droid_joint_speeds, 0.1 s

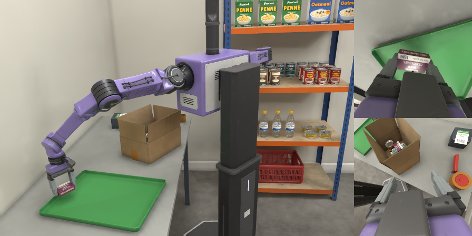R joints 82 87 90 128 -48 -55 -33, 423 -188 299, 19 71 -68, 96 -26 0, 94. L joints 149 85 -17 69 -50 -61 -8, 297 687 61, -7 -1 -100, 8 -100 0, 74. Torso joints 828. Base. Camera -881 1071 777, 70 -63 -35, -68 -73 -4

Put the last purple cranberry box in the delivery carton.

[-0.16, 0.01, 0.19, -0.01, 0.04, -0.04, 0.00, 0.00, 0.50, -1.27, -1.38, 1.31, 0.07, 1.09, 0.59, 0.25, -0.011, 0.000, 0.000, 0.00]
